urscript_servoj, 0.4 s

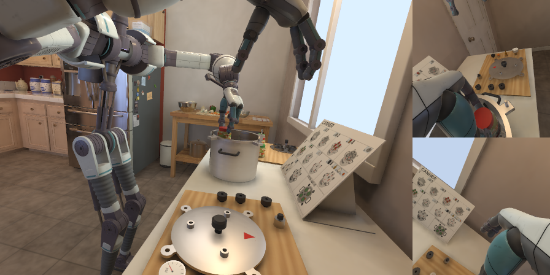R joints 67 64 -34 102 68 -85 20, 688 -436 1267, -1 0 -100, 99 12 -1, 119, tips 21 -14 152, 34 129 154, 9 130 155. L joints 101 34 -104 112 75 -41 35, 574 -94 1069, -14 -10 -99, -61 79 1, 25, tips 21 -26 153, 22 -87 155, 9 -56 79. Torso joints 561. Base. Camera 646 -895 1213, -18 96 -24, 98 20 8
servoj([1.1770, 1.1110, -0.5921, 1.7821, 1.1894, -1.4870, 0.3491]) # right
rq_move(0) # right
set_thumb([0.021, -0.014, 0.152]) # right
set_index([0.034, 0.129, 0.154]) # right
set_middle([0.009, 0.130, 0.155]) # right
servoj([1.7656, 0.5857, -1.8177, 1.9501, 1.3138, -0.7150, 0.6185]) # left
rq_move(201) # left
set_thumb([0.021, -0.026, 0.153]) # left
set_index([0.022, -0.087, 0.155]) # left
set_middle([0.009, -0.056, 0.079]) # left
set_torso([0.561])
set_base([0.000, 0.000, 0.0000])

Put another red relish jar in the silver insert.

servoj([1.1776, 1.1122, -0.5908, 1.7832, 1.1906, -1.4871, 0.3493]) # right
set_middle([0.008, 0.130, 0.155]) # right
servoj([1.6651, 0.5668, -1.8622, 1.9054, 1.1825, -0.6489, 0.6488]) # left
rq_move(234) # left
set_thumb([0.022, -0.043, 0.150]) # left
set_index([0.024, -0.070, 0.151]) # left
set_middle([0.009, -0.055, 0.079]) # left
set_base([0.000, 0.000, -0.0001])
